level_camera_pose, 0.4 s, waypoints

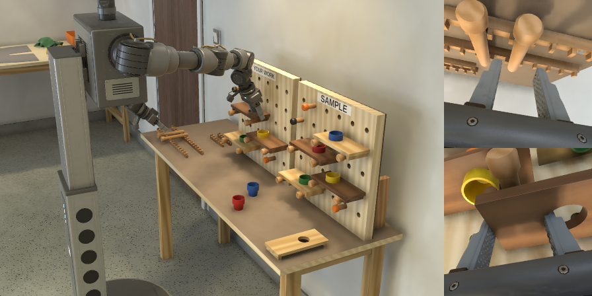R 153 807 2353, 36 92 17, -44 0 90, 54. L -306 1009 2755, 65 69 31, -43 0 90, 38. Base. Camera 1076, 0 38 93, 100 1 0
R538702838536592517456500590054 L424752939565569531457500590038 B500500500

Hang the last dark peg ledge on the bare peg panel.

R538704838536592517456500590044
